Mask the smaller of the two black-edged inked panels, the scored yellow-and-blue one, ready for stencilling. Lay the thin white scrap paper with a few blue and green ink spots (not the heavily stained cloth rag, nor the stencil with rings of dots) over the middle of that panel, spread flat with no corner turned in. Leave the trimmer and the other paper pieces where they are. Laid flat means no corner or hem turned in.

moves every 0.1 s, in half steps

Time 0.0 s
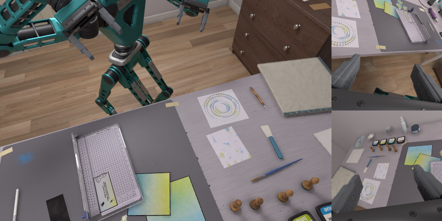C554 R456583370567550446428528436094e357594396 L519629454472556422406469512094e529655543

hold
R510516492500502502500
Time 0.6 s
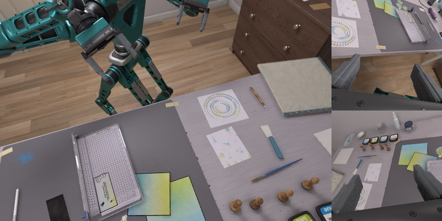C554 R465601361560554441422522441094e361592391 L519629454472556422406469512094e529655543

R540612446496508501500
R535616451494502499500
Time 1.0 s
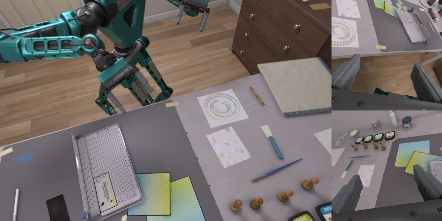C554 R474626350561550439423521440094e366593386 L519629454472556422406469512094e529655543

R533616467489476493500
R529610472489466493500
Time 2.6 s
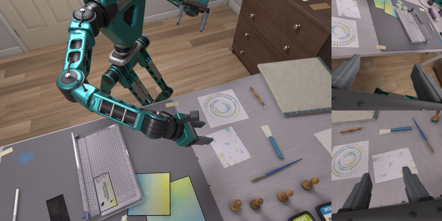C554 R529657342573564522529501404057e421617365 L519629454472556422406469511094e529655543

R576496502494498517500
R545498501495500511500
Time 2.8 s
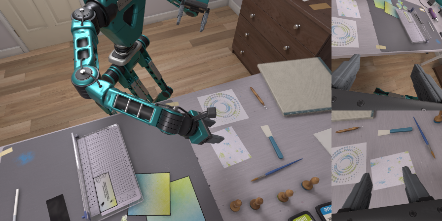C554 R536657343569569522529501404057e433615367 L519629454472556422406469511094e529655543

hold
R502500499
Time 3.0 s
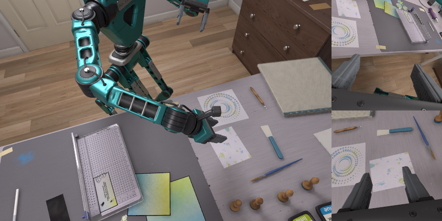C554 R537657343568570521529500404057e436615368 L519629454472556422406469512094e529655543

hold
R500500500500500498465
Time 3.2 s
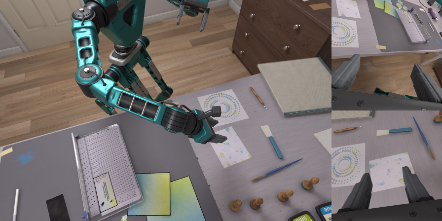C554 R538657343568570521529500404057e436615368 L519629454472556422406469512094e529655543

R502514500
R504538501
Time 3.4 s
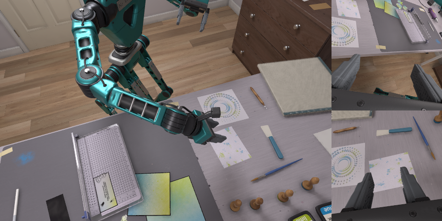C554 R538659343569569521529500404045e436615368 L518629454472556422406469512094e529655543

R510564502500502500500
R512582503
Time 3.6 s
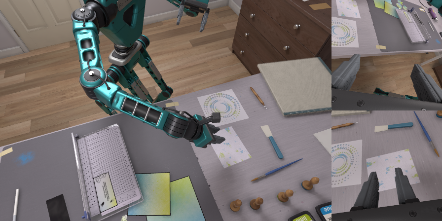C554 R539667343569570520528500404027e437618369 L519629454472556422406469512094e529655543

R510582502
R508574502
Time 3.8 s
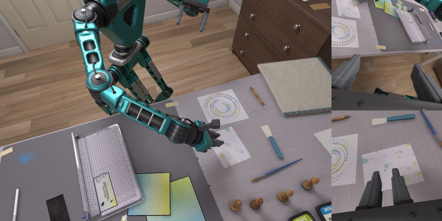C554 R540676343569569520528500404022e440623370 L519629454472556422406469512094e529655543

R506560501498502500500
R504548501
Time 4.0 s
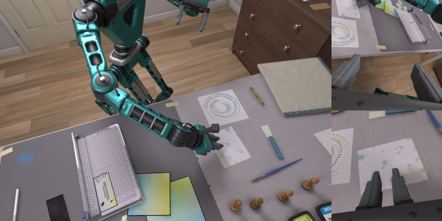C554 R540682344569570520527500404022e442627372 L519629454472556422406469512094e529655543

R502536500
R500532498
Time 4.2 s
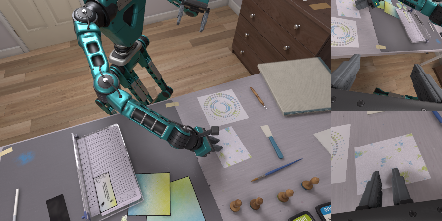C554 R541686344569569519527500404022e443629373 L519629454472556422406469512094e529655543

R500522500
R500508500
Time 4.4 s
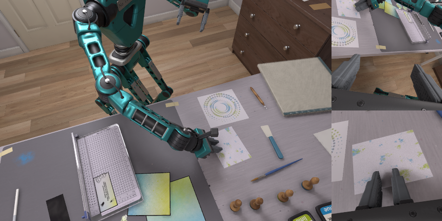C554 R541688343569570519527500404022e444630373 L519629454472556422406469512094e529655543

hold
hold
R500502500
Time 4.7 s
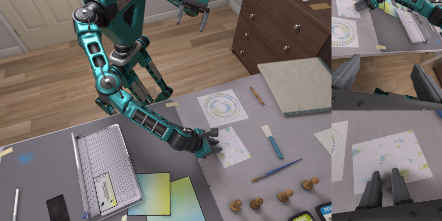C554 R541688343569570519527500404022e444630374 L519629454472556422406469512094e529655543

R500504500
R500506500
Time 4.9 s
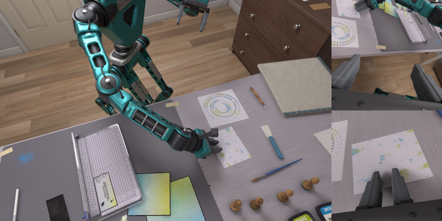C554 R541689343569570519527500404022e444630374 L519629454472556422406469512094e529655543

R500508500
R500510502
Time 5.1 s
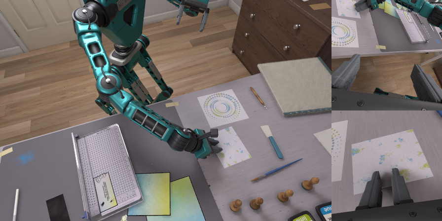C554 R541689343570569519527500404022e445631374 L518629454472556422406469512094e529655543

hold
R500512500
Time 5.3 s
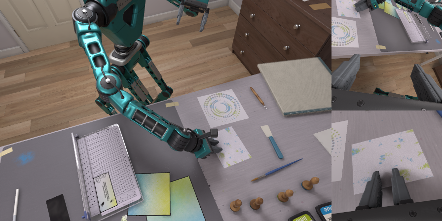C554 R541689343570569519527500404022e445631374 L518629454472556422406469512094e529655543

hold
hold
R500512502500500502496
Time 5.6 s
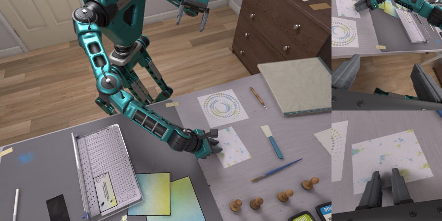C554 R541689343570569519527500404022e445631374 L518629454472556422406469512094e529655543

hold
hold
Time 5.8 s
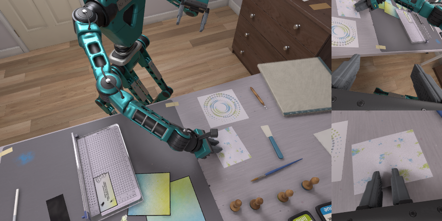C554 R541689344570569519527500404018e445631374 L518629454472556422406469512094e529655543

R498512500500500502496
hold
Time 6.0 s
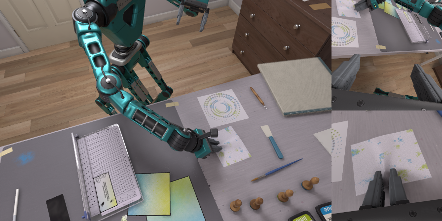C554 R541689344570569519527500404014e445631374 L518629454472556422406469512094e529655543

R498512500500500502496
hold
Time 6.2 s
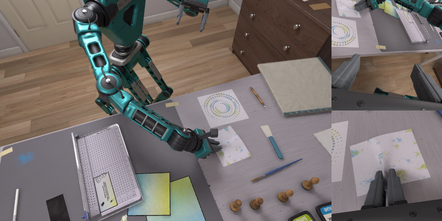C554 R541689344570569520527500404011e445631374 L518629454472556422406469512094e529655543

R498512500500500502497
hold
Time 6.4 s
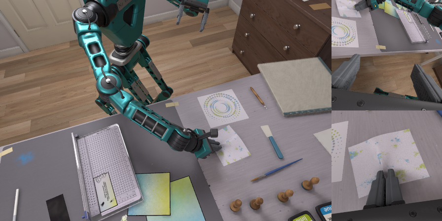C554 R541689344570569520527500404006e445631374 L518629454472556422406469512094e529655543

R498512500500500502497
hold
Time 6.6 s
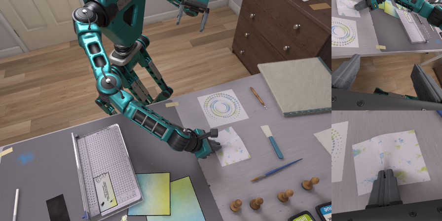C554 R541689344570569519527500404002e445631374 L518629454472556422406469512094e529655543

hold
R498512500
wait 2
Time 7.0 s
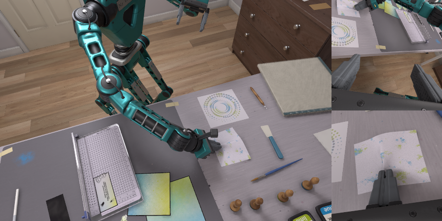C554 R541689343570569520527500404001e445631374 L518629454472556422406469512094e529655543

R494484499500502502500
R491456496500506502500
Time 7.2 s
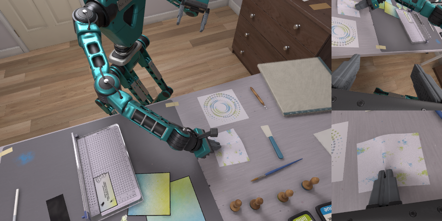C554 R540686343570569519526500403001e443630373 L519629453472556422406469512094e529655543

R484430490500510502500
R474426487500512502500
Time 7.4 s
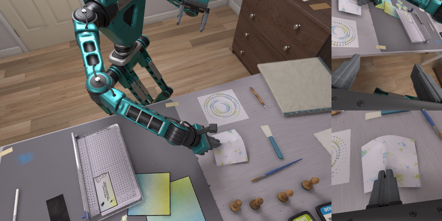C554 R538678342570570515521500402001e438626370 L519629454472556422406469512094e529655543

R469442484500518500500
R467462482500526500500
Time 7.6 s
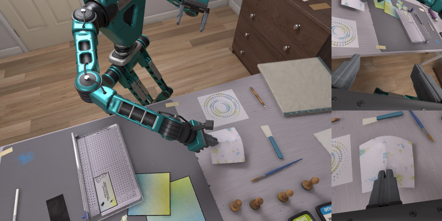C554 R535672340571570509513500401001e432621368 L519629454472556422406469512094e529655543

R468476480502532500500
R468484480502534500500
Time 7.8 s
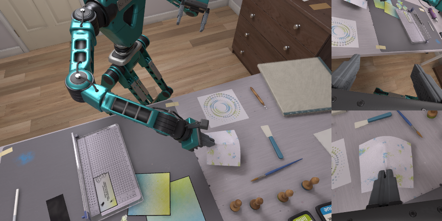C554 R531670338571570501501500400001e426618366 L519629454472556422406469512094e529655543

R464490479502534500500
R460494478502534500500
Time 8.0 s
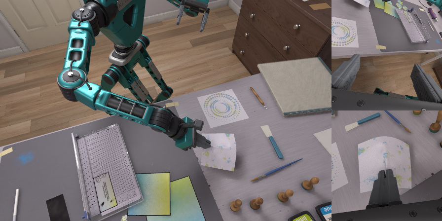C554 R527669335571570492488501401001e421615365 L519629454472556422406469512094e529655543

R456496477501536502500
R454498476501536502500
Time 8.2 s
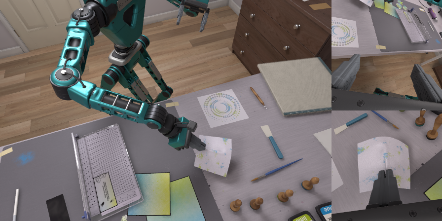C554 R522669333568571482474501403001e417613365 L519629454472556422406469512094e529655543

R452498476500536500500
R453500474500536500500
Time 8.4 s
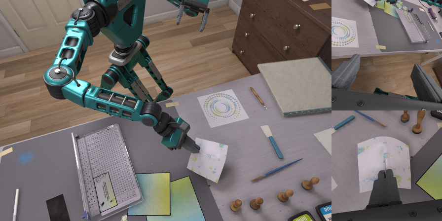C554 R516669330565571473462500408001e413612365 L519629454472556422406469512094e529655543

R455498474502536500500
R454498476502536500500e477492501
